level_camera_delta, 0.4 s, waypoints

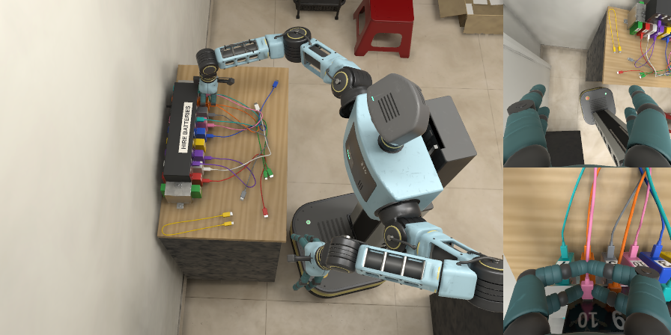R -174 1550 962, -5 100 0, -4 0 -100, 0, tips 19 -5 107, 19 5 107, -19 13 107, -19 -12 108. L 120 1281 283, -33 93 14, -1 -15 99, 112, tips 19 66 131, 19 -66 131, -19 -66 131, -19 66 131. Base. Camera 2435, -1 92 40, 100 1 0

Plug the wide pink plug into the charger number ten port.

R490501501500500500501t500511490i500483483m500481483r500519482 L499500500 B500500500
